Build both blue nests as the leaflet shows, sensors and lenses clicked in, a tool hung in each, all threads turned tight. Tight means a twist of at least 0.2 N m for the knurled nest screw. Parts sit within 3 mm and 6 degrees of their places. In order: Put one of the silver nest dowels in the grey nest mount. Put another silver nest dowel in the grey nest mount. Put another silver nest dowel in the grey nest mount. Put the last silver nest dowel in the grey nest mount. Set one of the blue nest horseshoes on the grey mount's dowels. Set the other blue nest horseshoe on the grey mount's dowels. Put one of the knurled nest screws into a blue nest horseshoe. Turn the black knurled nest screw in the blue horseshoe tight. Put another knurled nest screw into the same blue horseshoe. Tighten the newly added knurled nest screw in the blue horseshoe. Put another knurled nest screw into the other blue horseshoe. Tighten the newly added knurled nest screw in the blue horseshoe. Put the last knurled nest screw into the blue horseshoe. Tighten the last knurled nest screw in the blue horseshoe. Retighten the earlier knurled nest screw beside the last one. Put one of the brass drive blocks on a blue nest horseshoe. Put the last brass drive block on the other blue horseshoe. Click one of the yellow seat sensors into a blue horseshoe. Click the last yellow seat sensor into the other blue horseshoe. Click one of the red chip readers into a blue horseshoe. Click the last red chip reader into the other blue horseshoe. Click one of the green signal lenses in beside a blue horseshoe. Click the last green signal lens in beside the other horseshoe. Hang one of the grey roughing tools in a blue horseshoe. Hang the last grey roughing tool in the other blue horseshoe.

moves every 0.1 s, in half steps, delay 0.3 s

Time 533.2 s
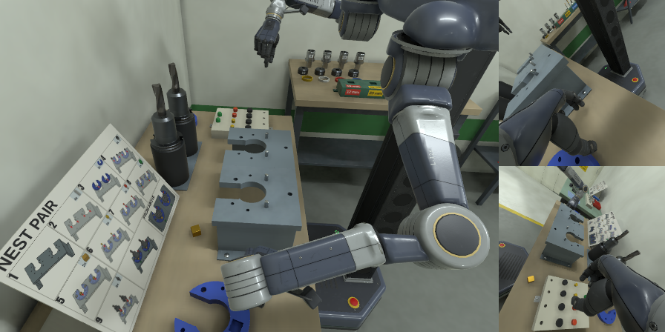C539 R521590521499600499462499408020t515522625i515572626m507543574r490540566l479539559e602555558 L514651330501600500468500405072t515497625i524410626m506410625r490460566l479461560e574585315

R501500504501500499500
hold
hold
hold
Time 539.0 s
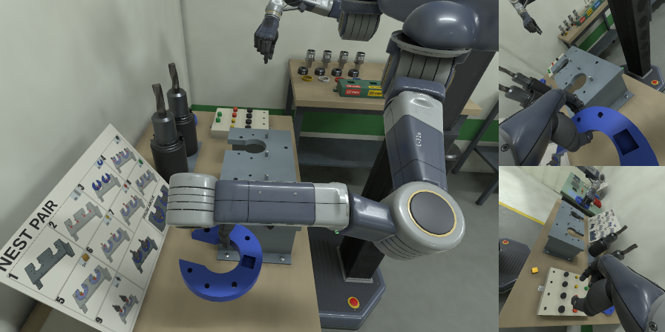C539 R521590526500600500462500408020t515522625i515572626m507543574r490540566l479539560e602554558 L494617347500600500479500402036t515479624i524428625m506428624r490457556l478458551e559573313

L526494600500492500500e494518509
L527496599500492500500e490516510
L524498599500492500500e483514512
L526498597500492500500e478512515
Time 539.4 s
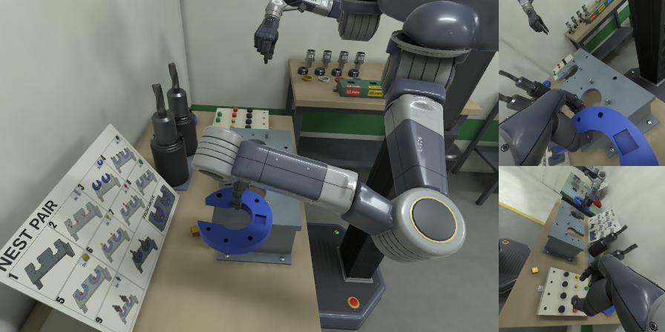C539 R521590526500600500462500408020t515522625i515572626m507543574r490540566l479539560e602555558 L498614367500600500486500401036t515479624i524428625m506428624r490457556l478458551e560576314

L526498591500492500500e473512516
L521500579500492500500e473510516
L514508549e483510512
L506516520e494508506
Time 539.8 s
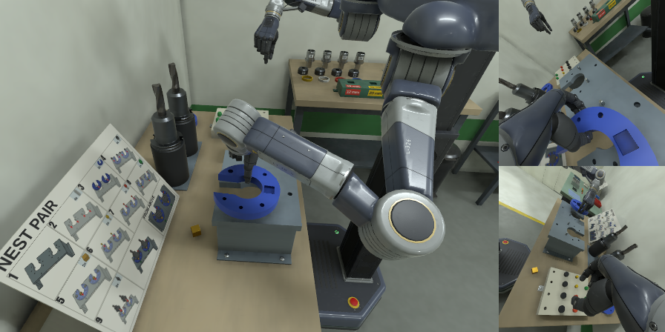C539 R521590526500600500462500408020t515522625i515572626m507543574r490540566l479539560e602555558 L504615391500600500492500400036t515479624i524428625m506428624r490457556l478458551e556580317

L503512503
hold
L503496497499498501500
hold
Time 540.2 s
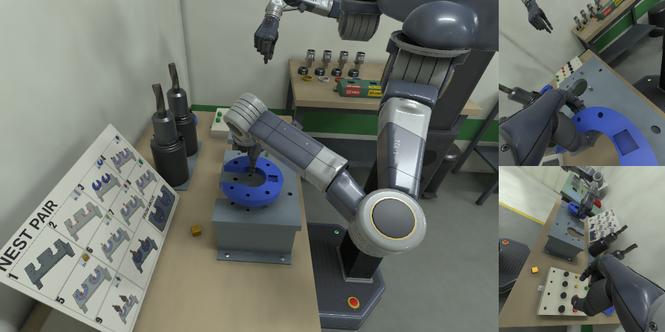C539 R521590526500600500462500408020t515522625i515572626m507543574r490540566l479539560e602555558 L505618398500600501494501400036t515479624i524428625m506428624r490457556l478458551e554582319

L503498500497500500500
hold
L501496499
hold
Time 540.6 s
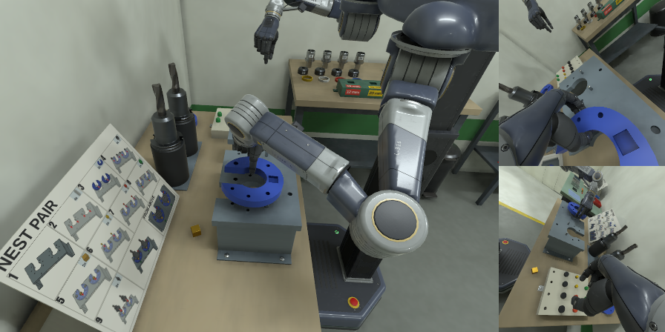C539 R521590526500600500462500408020t515522625i515572626m507543574r490540566l479539560e602555558 L506618398500600500495500400036t515479624i524428625m506428624r490457556l478458551e554583319

hold
hold
hold
L501498499
L500498497
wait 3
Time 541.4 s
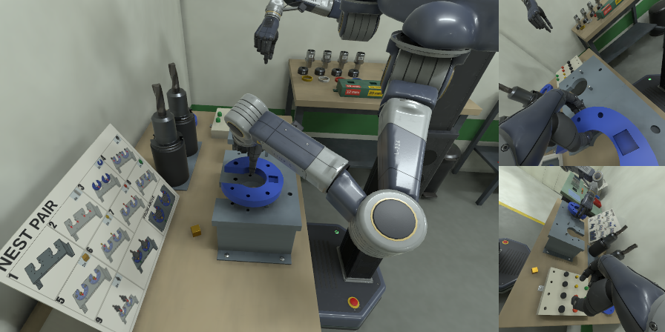C539 R521590526500600500462500408020t515522625i515572626m507543574r490540566l479539560e602555558 L505618398500600500495500400036t515479624i524428625m506428624r490457556l478458551e554582319

L503502500496500496500
L503506500493500493500
L501508501493498493500
L501508501494498494500
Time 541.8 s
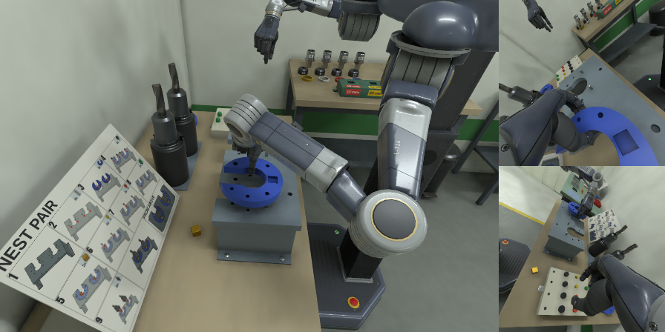C539 R521590526500600500462500408020t515522625i515572626m507543574r490540566l479539560e602555558 L505618398501600499495499400036t515479624i524428625m506428624r490457556l478458551e553582319

L501510501
L501510499
L501510499
L501510499
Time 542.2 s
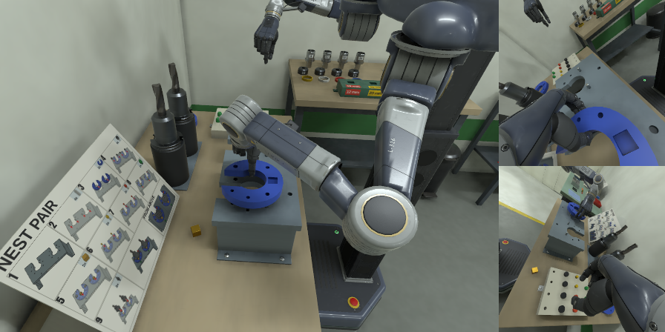C539 R521590526500600500462500408020t515522625i515572626m507543574r490540566l479539560e602555558 L505621398505600496496496400036t515479624i524428625m506428624r490457556l478458551e551582320

L503506500
hold
hold
hold
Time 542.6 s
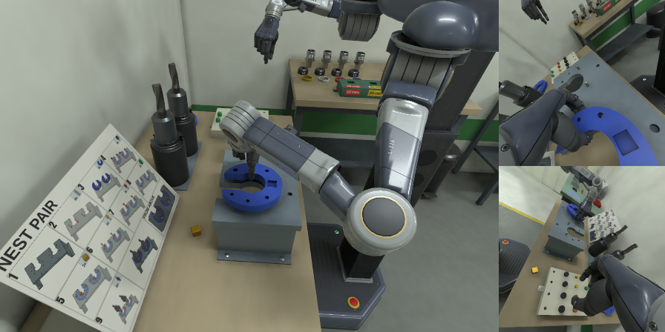C539 R521590526500600500462500408020t515522625i515572626m507543574r490540566l479539560e602555558 L505623398505600496496496400036t515479624i524428625m506428624r490457556l478458551e552583320

L503504497
L503510497
L503512500
L503512500i498521494m500517495
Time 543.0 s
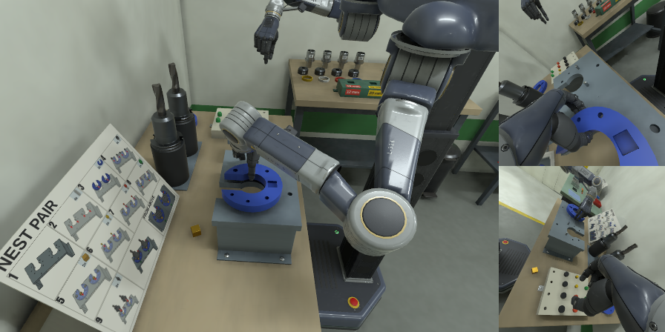C539 R521590526500600500462500408020t515522625i515572626m507543574r490540566l479539560e602555558 L505624398505600496496496400036t515479624i524428625m506428624r490457556l478458551e552584321

L501506499
hold
hold
hold
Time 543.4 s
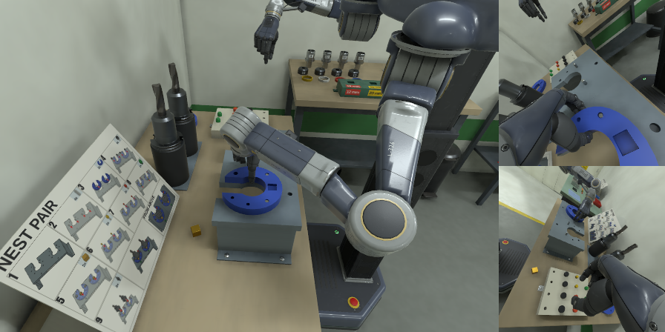C539 R521590526500600500462500408020t515522625i515572626m507543574r490540566l479539560e602555558 L505626398505600496496497400036t515479624i524428625m506428625r490457556l478458551e553585321

Rt500497501i501504501m499500505
Rt500486501i500516501m499505523
Rt500474500i506527500m498528544
Rt501470498i506527498m498551545
Rt501478497i506517497m500555527
Ri505508498m503534507
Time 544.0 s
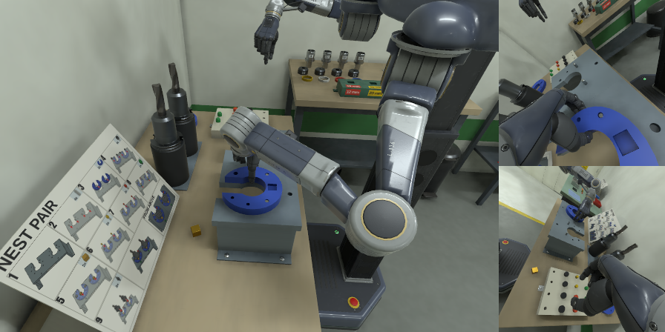C539 R521590526500600500462500408034t515515626i515582627m507544589r490540566l479539560e602555558 L505626398505600496496497400036t515479624i524428625m506428625r490457556l478458551e553585321

Ri503503499m502518500
hold
hold
hold
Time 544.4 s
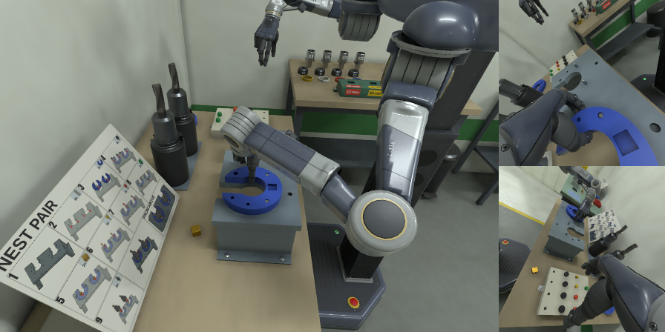C539 R521590526500600500462500408096t515489623i523603625m506600625r490540566l479539560e602555558 L505626398505600496496497400036t515479624i524428625m506428625r490457556l478458551e553585321

hold
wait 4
R503486500t499506502i500498501m500498500 Lt503466488i497518495m500515496
R499472499500502500500t499515502i500489501m500489500 L501504499t501485497i499508499m500506499
R476464496500508500500i500489500m500489499 Lt500501500i500499500m500499500
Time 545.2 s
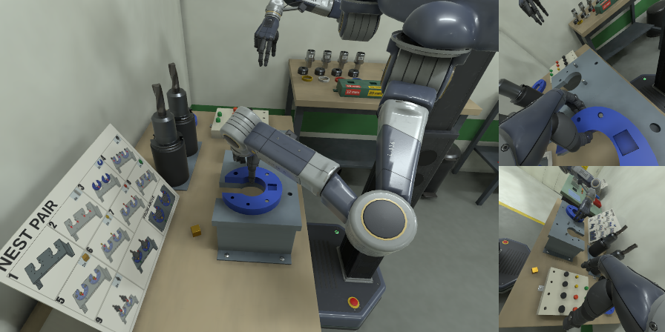C539 R521590526500600500462500408096t516488623i524604625m506606626r490540566l479539560e602555558 L505626398505600496496497400036t515479624i524428625m506428625r490457556l478458551e553585321

R449466495500514500500t500510500i500490500m500489500e459470511 Lt500502500i501498500m500498500
R422478497500516500500t500499500i500502500m501500500e434472511 Lt500502500i500497500m500497500
R404492496501518501500t500505500i500499500m500497500r500500498l500500498e421480510 L501502499t500503499i500496500m500496500
R397500495501520501500t500499500i500501500m500499500r500500501l499500500e415484504 L501492499500500500500t500511500i500489500m500488501r500502504l501502502e496494496
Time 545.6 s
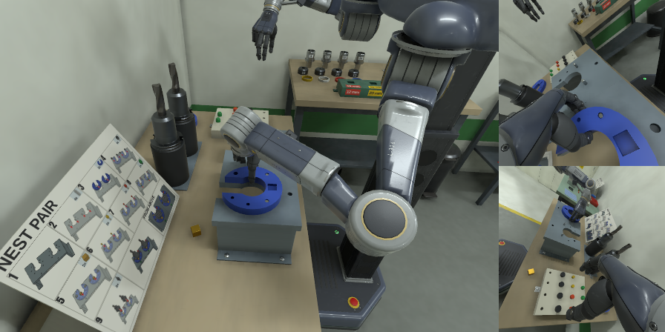C539 R515583526500600499456500410076t515503625i523592626m506595625r490540566l479539560e597550559 L505626398505600496496496400040t515481624i524427625m506427624r490457556l478458551e553585321

R398500496500520500500t500505500i500497500m500496500r500500499l500500499e414490500 L503474497t500516500i500479500m500478501r500501503l500501503
R398498496501520501500t500504500i500497500m500497500r500500497l500500498e415486493 L501446496500498500500t500513500i500484500m500483500r500502507l501502506e496486496
R398500496501520501500i500497500r500500497l501501497e416486489 L503424494501494501500t500506500i500494500m500495500r500500504l500500504e488470489
R398500496500520503500t500498499i500500499r500500502l500500501e416488483 L505408483501492501500i500502500r500500504l500500502e491454478
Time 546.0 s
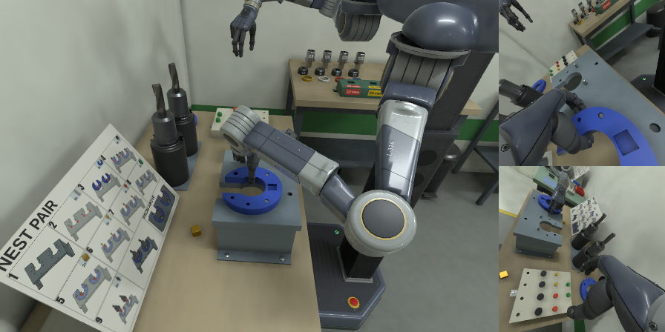C539 R493582525501600499444500417074t515504625i523592626m506593625r490540565l478539559e579546560 L505624398505600496496496400061t514491624i524415626m506414625r490458558l478460553e552583320

R399504495500520503500t500499500i500501500m500498500r500500503e418492476 L504404467501490501500r500500502l500500502e501454476
R401514496501522501500t500496500m500499500r500500502l500500502e419498472 L505412449501488501500r500500502e519462474
R402526498501524501500t500498500m500501500r500500501l500500501e423504467 L506424433501488501500e533468474
R409544496501526501500i500499500m500501500e432514467 L507440418501488501500r500501501l500500501e548476474
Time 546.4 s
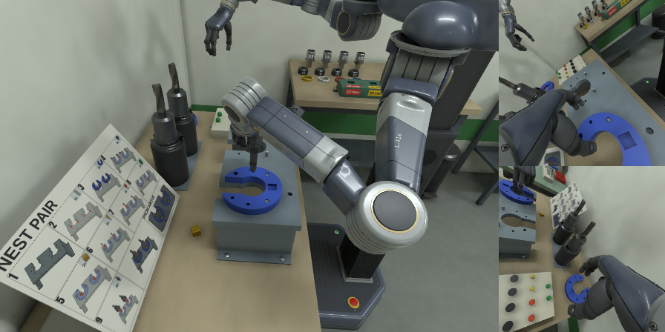C539 R470583524501600499432500427070t515506625i523591625m506590625r490540565l479539558e560544556 L505605394504600497502497400073t514497624i524409625m506409625r490458563l478460557e552575316

R421560496501526501500e441522469 L507458407501488501500r500501501e558486478
R438576498501526501500e454530473 L508474399500488500500e562496482
R453590499501526501500e468538478 L509488398500490500500r500500501l501501501e556498488
R469600501501526501500e481544485 L508496397500492500500r500500501e552500492
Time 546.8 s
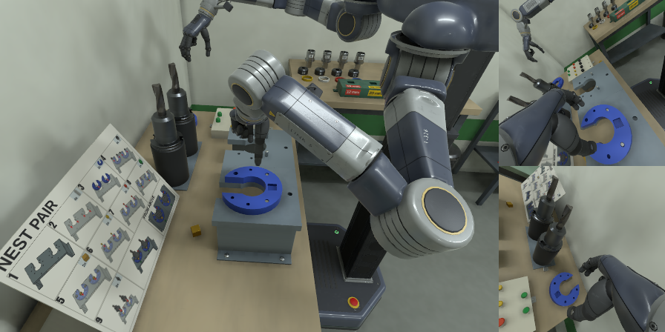C539 R449592523501600499419500441072t515504625i523590626m506590625r490540566l478539559e545546549 L506591377502600499511499401073t514497624i524410625m506409625r490459565l478460559e563570311

R483604500501524501500e491546489 L508498397500492500500e547498495
R494606500500522503500e497548492 L508500397499492501500e541496495
R501606501500520503500e500550492 L508500397499492501500e532494495
R503606503501520501500e498548487 L508498397499490501500e525492497
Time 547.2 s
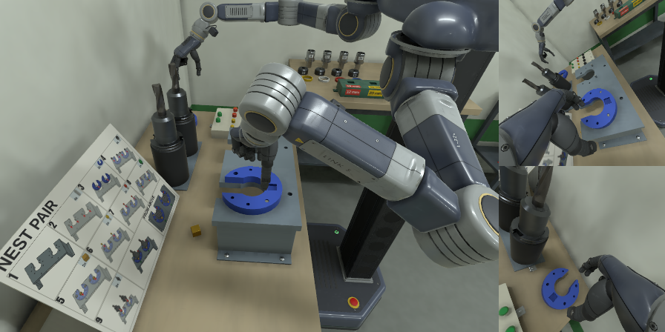C539 R441610523501600500411501455072t515504625i523590626m506590625r490540566l478539559e540552545 L508590357502600500518499402073t514497624i524410625m506409625r490460566l479461560e573570309

R503604500501518501500e493548482 L508498399499490501500e517488497
R503596500501518501500e493546479 L508500405500492500500e510486496
R503586500500516500500e491542478 L506500416500494500500e504484496
R503562500500510500500 L505500441499496501500e499486496
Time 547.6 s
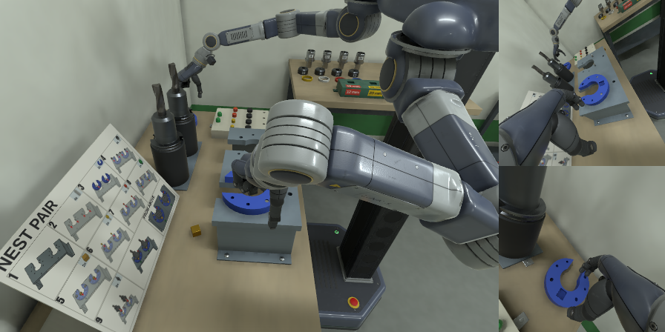C539 R440634523500600500405500470072t515504625i523590626m506590625r490540566l478539559e540563543 L509589333501600500525500403073t514497624i524410625m506409625r490460566l479461560e581569308

R503536500 L504498465499496501500
R503514503 L504498484
hold
hold
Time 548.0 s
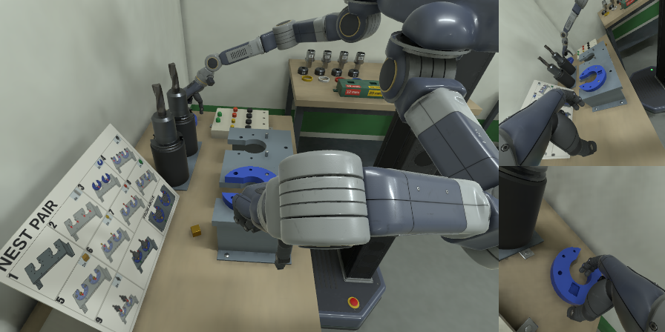C539 R440650523500600500402500479072t515504625i523590626m506590625r490540566l478539559e538571539 L510590317500600501529501404073t514497624i524410625m506409625r490460566l479461560e583566307

L501498501
hold
hold
R503500500
hold
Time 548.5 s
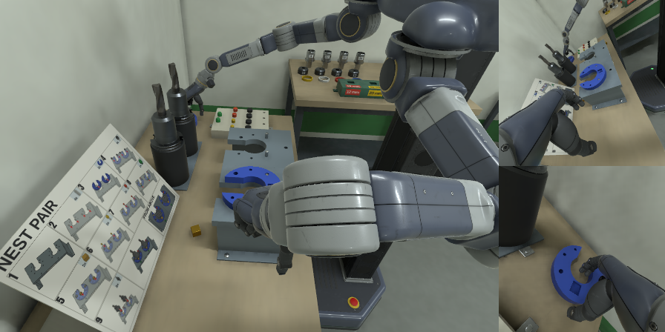C539 R441651523500600500402500479072t515504625i523590626m506590625r490540566l478539559e538573538 L511590316500600500530500404073t514497624i524410625m506409625r490460566l479461560e583566307

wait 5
L503498503
hold
hold
L501500501
Rt500503500i500497500m500496500
R501504501m500495500
R501512501t500503500i500497500m500495500
R503522500t500503500i500496500m500495500
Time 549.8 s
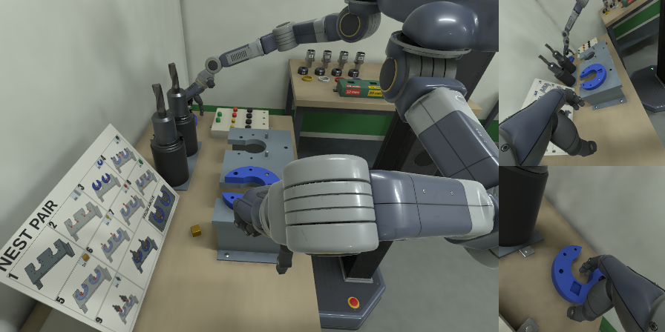C539 R441651523500600500402500479071t515504625i523589626m506590625r490540566l478539559e538573538 L510590316500600500530500404073t514497624i524410625m506409625r490460566l479461560e583566307

R503526500t500503500m500495500
R501522499t500503500i500496500m500495500
R501516501t500503500i500496500m500495500
Rt500503500i500496500m500495500
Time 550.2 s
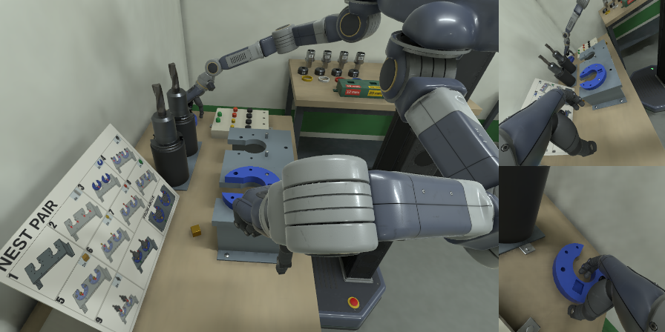C539 R441655523500600500402500479063t515507625i523585626m506584625r490540566l478539559e538575537 L510590316500600500530500404073t514497624i524410625m506409625r490460566l479461560e583566307

Rt500504500i500496500m500495500
Rt500504500i500495500m500495500
Rt500504500i500495500m500495500
Rt500504500i500494500m500495500
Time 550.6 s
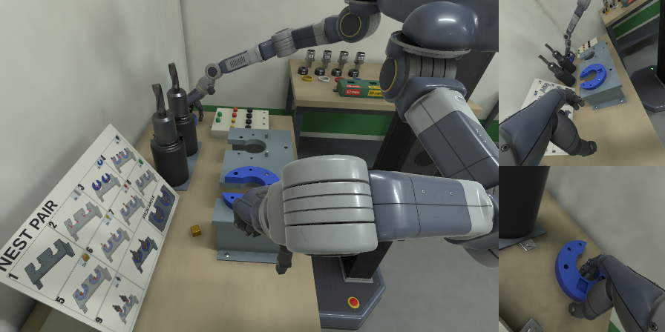C539 R441658523500600500402500479053t515511625i523580626m506577625r490540566l478539559e537577535 L510590316500600500530500404073t514497624i524410625m506409625r490460566l479461560e583566307

Rt500504500i500494500m500499500
Rt500505500i500494500
Rt500505500i500494500
Rt501507499i500495499m500495499
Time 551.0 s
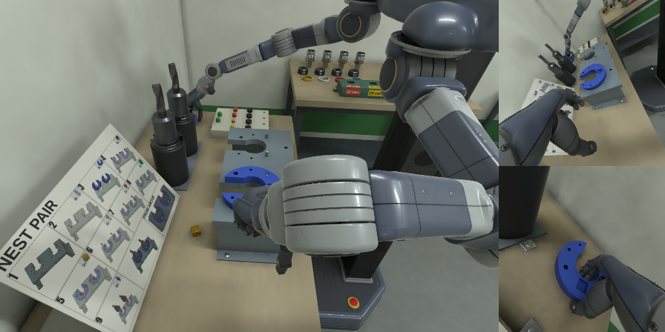C539 R440658523500600500402500479043t515516625i523573626m506573626r490540566l478539559e537577535 L510590316500600500530500404073t514497624i524410625m506409625r490460566l479461560e583566307

Rt502522495i499488497m500488496r500501498l501500498
R503500500t503536488i498481494m499482493r500500497
Rt504539486i498480493m499481492l501500497
Rt504540485i498478493m499480492r500500497
Rt503532490i498482495m499483495r500500497l501500498
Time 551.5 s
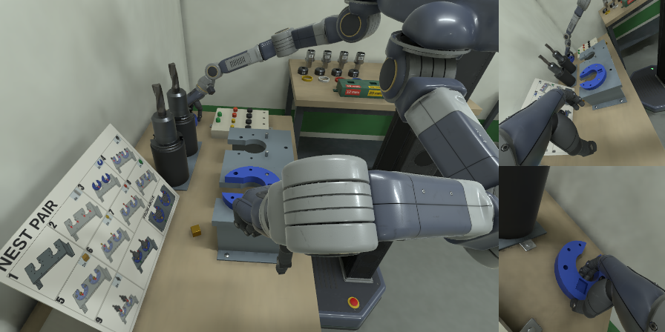C539 R441658523500600500402500479038t515519624i524571626m506571625r490540564l479539558e537577535 L510590316500600500530500404073t514497624i524410625m506409625r490460566l479461560e583566307

Rt502528492i499484496m499485496l500500498
Rr500500497l500500498
R503496500l500500498
R503486500
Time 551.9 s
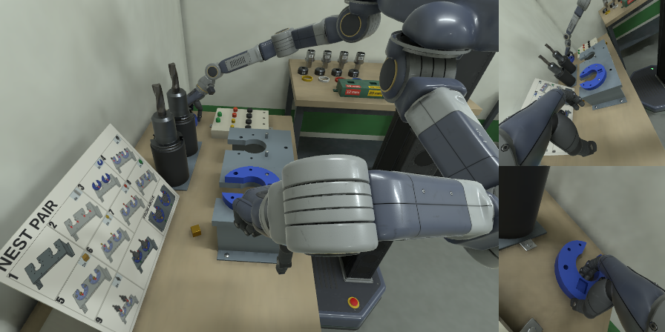C539 R441658523500600500402500479037t515519624i523571625m506571625r491540561l479539556e537577535 L510590316500600500530500404073t514497624i524410625m506409625r490460566l479461560e583566307

R501468501r499501498l500501498
R501442501t503533490i498482495m499483494e502464521
R503418500499502501500t504536488i498480494m499481492r500501498e506446531
R510400496500504503500t504539486i498478493m499479491r500501498l500501499e512434537
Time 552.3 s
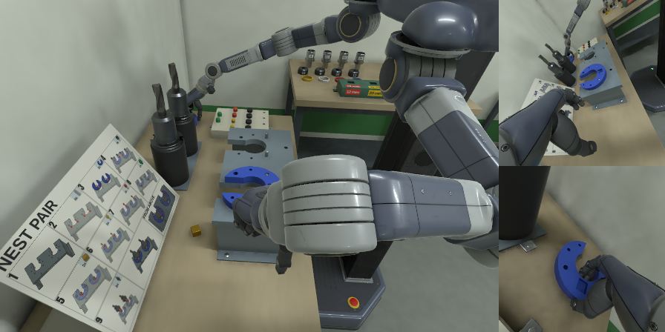C539 R441656523500600500402500479038t515519624i524571625m506571626r490540559l479540553e538576536 L510590316500600500530500404073t514497624i524410625m506409625r490460566l479461560e583566307

R518394490500506500500i498478493e516428535
R529396484500506500500r500501499l500501499e523428534
R542404477499506501500r500502499e532430533
R559418465499506501500e537428530
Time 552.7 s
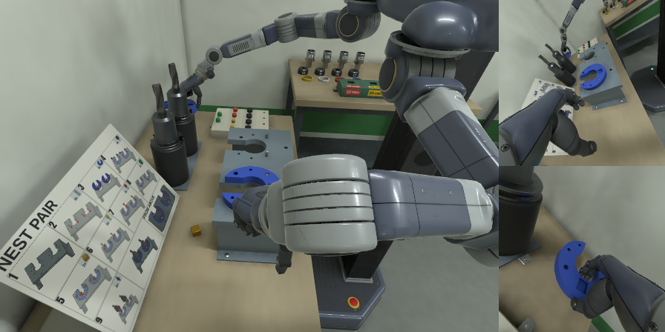C539 R442639522500600500402500481037t515519624i524571625m507571626r490541557l478541552e540566542 L510590316500600500530500404073t514497624i524410625m506409625r490460566l479461560e583566307

R573436456500506500500e540430525
R583456449500506500500
R588472446497506500500
R588486443497506500500
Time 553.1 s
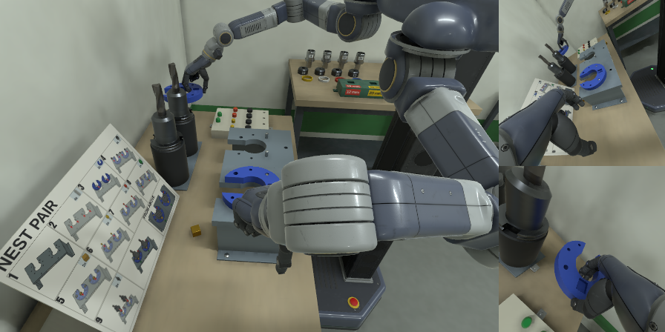C539 R454618515500600501401500486037t515519624i524571625m507571626r490543556l478542551e549545551 L510590316500600500530500404073t514497624i524410625m506409625r490460566l479461560e583566307

R588494440500506500500e524488509
R587496436500504500500e520498508
R584498433499504501500e510508504
R579498429499506501500e496520499
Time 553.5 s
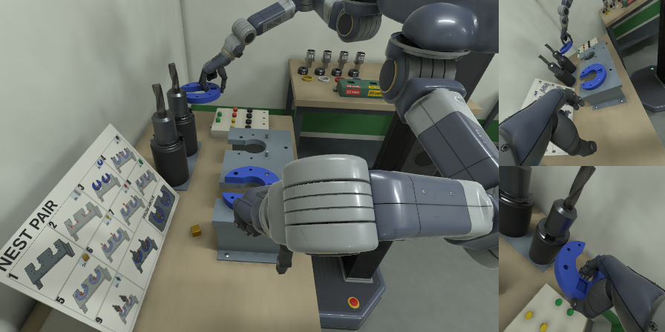C539 R474615502500600501400500491037t515519624i524571625m507571626r490543556l478542551e557539554 L510590316500600500530500404073t514497624i524410625m506409625r490460566l479461560e583566307

R576496424500506500500e477526492
R572498419499504499500e460528484
R565496418500504500500e440530473
R561498414500504500500e421530458
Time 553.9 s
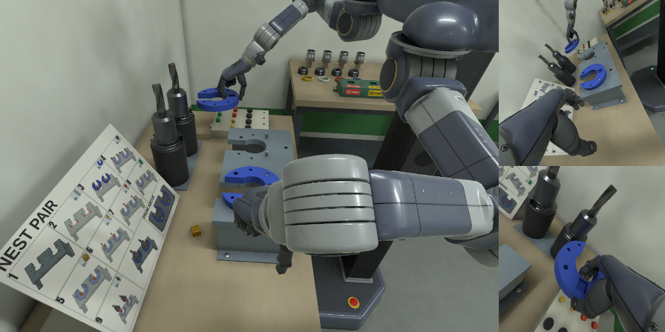C539 R492615487500600501400500495037t515519624i524571625m507571626r490543556l478542551e556543554 L511590316500600500530500404073t514497624i524410625m506409625r490460566l479461560e583567307

R558500408500504500500e406538439
R552498406500506500500e397542423
R549498406499506501500e398540401
R549498406500504500500e406540384
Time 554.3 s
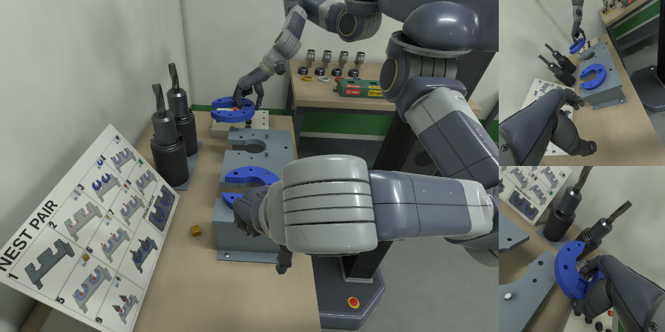C539 R505615467500600501400500498037t515519624i524571625m507571626r490543556l478542551e540550545 L510590316500600500530500404073t514497624i524410625m506409625r490460566l479461560e583566307

R548496407500504500500e420538373
R545498413500504500500e438534374
R541502423500504500500t505539486e453516385
R527510451e472494420
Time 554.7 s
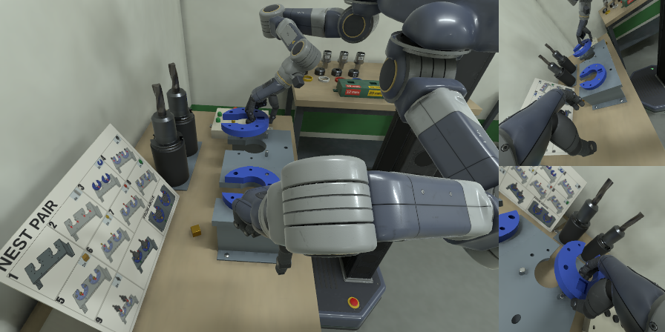C539 R516615446500600500400500503037t515519624i524571625m507571626r490543556l478542551e520559520 L510590316500600500530500404073t514497624i524410625m506409625r490460566l479461560e583566307

R514516480500500503500e487490462
R504510499e497496489
R503502503499500501500e499498499
hold
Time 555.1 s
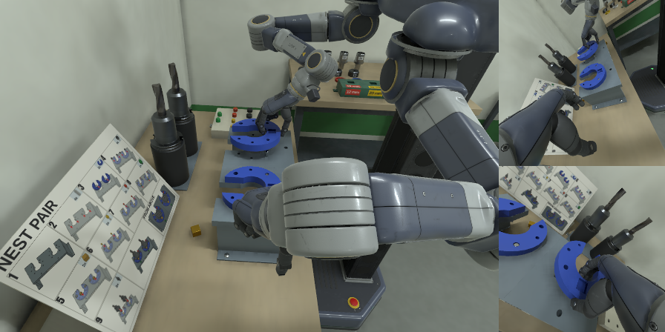C539 R522617434500600501400500504037t515519624i524571625m507571626r490543556l478542551e513561502 L510590316500600500530500404073t514497624i524410625m506409625r490460566l479461560e583566307

hold
hold
hold
hold
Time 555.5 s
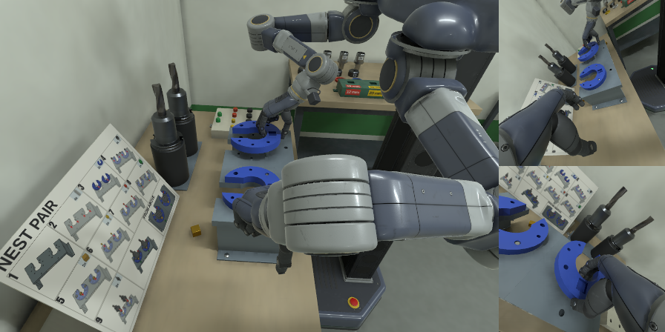C539 R522618434500600500400500505037t515519624i524571625m507571626r490543556l478542551e513561502 L510590316500600500530500404073t514497624i524410625m506409625r490460566l479461560e583566307

R501500504501502504500
R500504503504502507500
R500506503506502506500
R500506503
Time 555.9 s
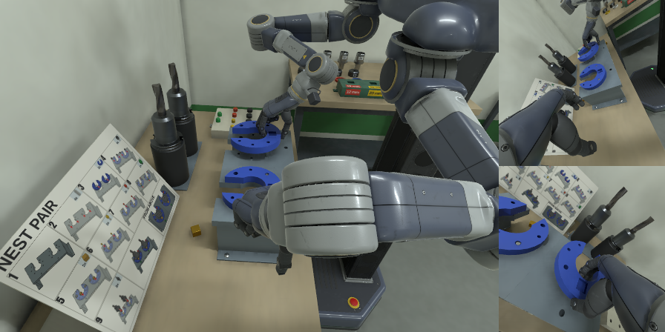C539 R522618435499600501400499505037t515519624i524571625m507571626r490543556l478542551e513561501 L510590316500600500530500404073t514497624i524410625m506409625r490460566l479461560e583566307

R501508501
R503510503
R503510503
R501510501
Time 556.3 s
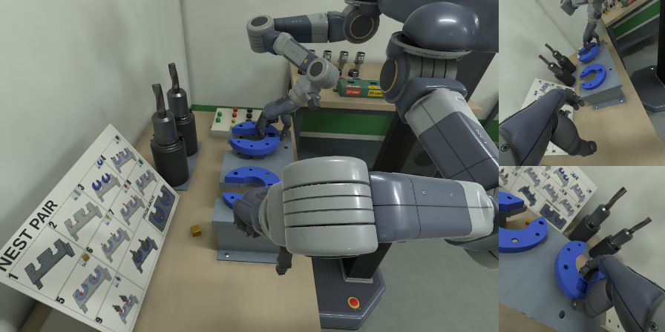C539 R521620435498600503400497506037t515519624i524571625m507571626r490543556l478542551e512561499 L510590316500600500530500404073t514497624i524410625m506409625r490460566l479461560e583566307

R501504501500500503500
hold
hold
hold
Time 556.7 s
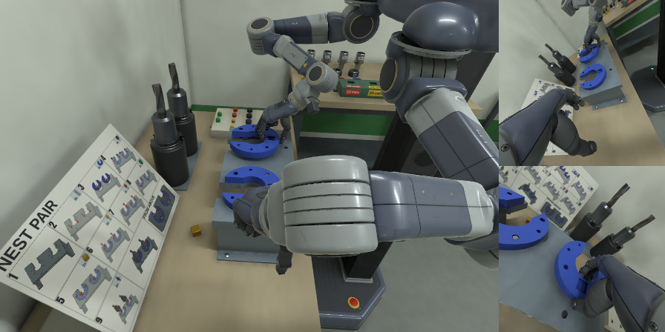C539 R521623435497600503400497506037t515519624i524571625m507571626r490543556l478542551e513563499 L510590316500600500530500404073t514497624i524410625m506409625r490460566l479461560e583566307

R503504503
R503510503
R501514501
R501512501
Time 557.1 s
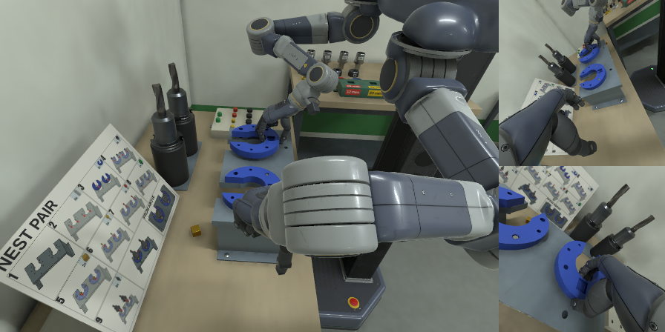C539 R521624435497600503400497506037t515519624i524571625m507571626r490543556l478542551e513563499 L510590316500600500530500404073t514497624i524410625m506409625r490460566l479461560e583566307

Re499498499
R503502503
hold
hold
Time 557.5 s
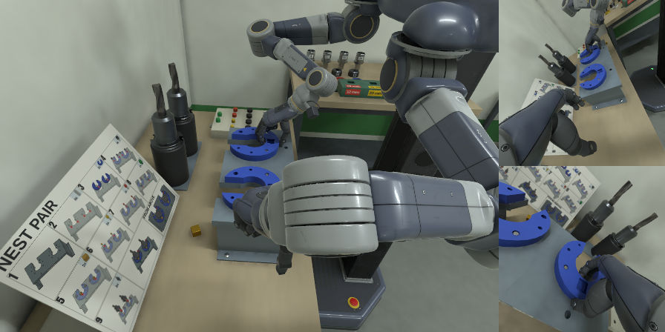C539 R521626435497600503400497506037t515519624i524571625m507571626r490543556l478542551e513564499 L511590316500600500530500404073t514497624i524410625m506409625r490460566l479461560e583566307

R503504503500500500500t503521495i499489497m499489496
Rt500501500i500500501m500499500
Rt500499500i500502500m500501500
Rt500498500i500503500m500503500
R504504501t500497500i500504500m500504500
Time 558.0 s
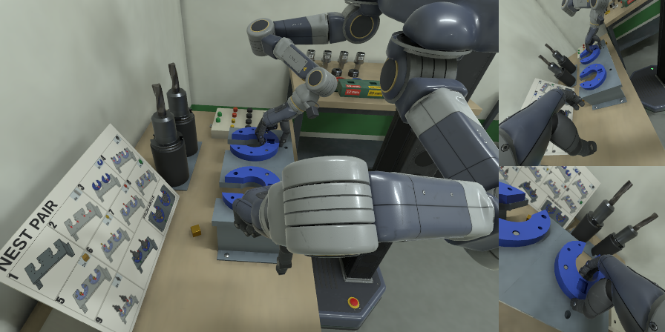C539 R521626435497600503400497506038t515518624i524571626m507572626r490543556l478542551e513564499 L511590316500600500530500404073t514497624i524410625m506409625r490460566l479461560e583566307

Rt500494500i500507500m500508500r500499502l500499501
Rt500493500r500496503l501497503
Rr500498506l500498505
Rm499501499r500499504
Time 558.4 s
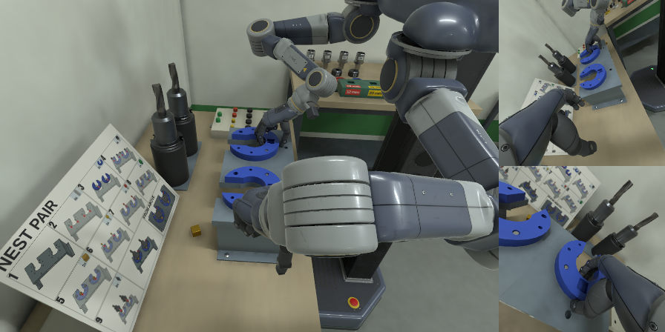C539 R521626435497600503400497506046t515516624i524576626m507577626r490543556l478541551e513564499 L510590316500600500530500404073t514497624i524410625m506409625r490460566l479461560e583566307

Rt501497500r500500503l500500502
Rr500500502l501500502
Rr500500502
Rt501499501r500500502
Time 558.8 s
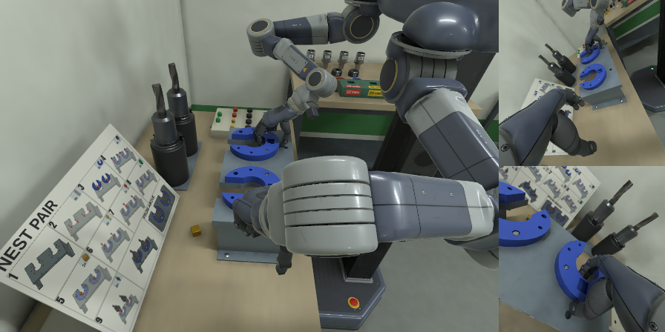C539 R521626435497600503400497506054t515512624i524580626m506581625r490540562l478539556e513564499 L510590316500600500530500404073t514497624i524410625m506409625r490460566l479461560e583566307

Rr500500502l500500502
Rr500500502e506518506
Rr500500502l500500502e520554517
Rt501499500e532578522
Re540584519
Re546584516
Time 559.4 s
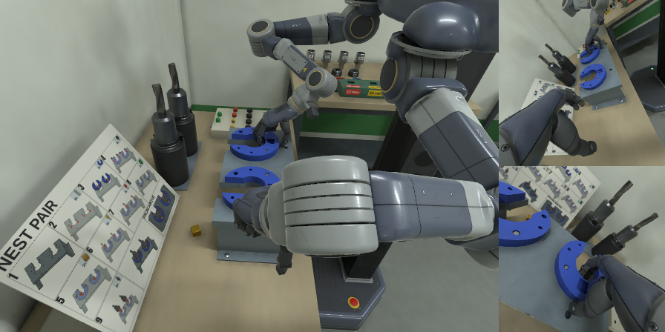C539 R521626435497600503400497506053t515512625i524580626m506581625r490540565l479539559e515569501 L510590316500600500530500404073t514497624i524410625m506409625r490460566l479461560e583566307

Rt501500500e551580510
Re554576505
Re557572502
R501502501e561568497
